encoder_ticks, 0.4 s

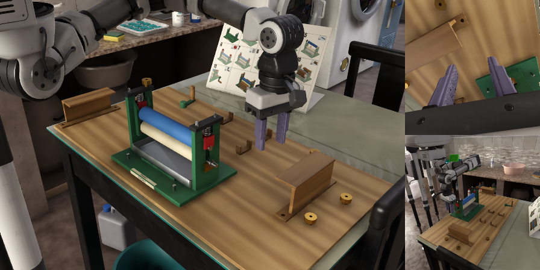R joints -16 106 93 110 76 82 9, 598 -298 191, 0 0 -100, -98 21 0, 44. Torso joints 661. Base. Camera 5 -724 609, 59 64 -49, 73 -68 0
1868,3251,3105,3304,2914,2982,2150,44,661,0,0,2048

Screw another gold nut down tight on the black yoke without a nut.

2023,3173,3197,3139,2985,2936,2165,44,661,0,0,2048
